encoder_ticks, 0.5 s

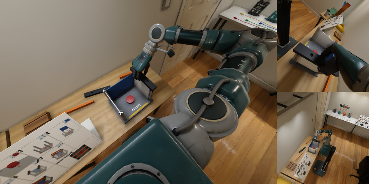R joints 75 87 -82 118 120 -69 -71, 357 -260 220, -1 -1 -100, -6 100 -1, 29, tips 15 24 124, 24 68 126, 6 68 125, -10 42 56, -22 41 51. Torso joints 738. Base. Head -37 62. Camera 103 -44 660, 37 -28 -89, -60 -80 0
2899,3043,1116,3394,3418,1260,1246,29,15,24,124,24,68,126,6,68,125,-10,42,56,-22,41,51,738,0,0,2048,1624,2759

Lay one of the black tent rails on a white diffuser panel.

2879,3037,1105,3389,3404,1282,1235,14,17,42,120,23,60,124,6,60,123,-11,42,57,-21,41,51,738,0,0,2048,1625,2758
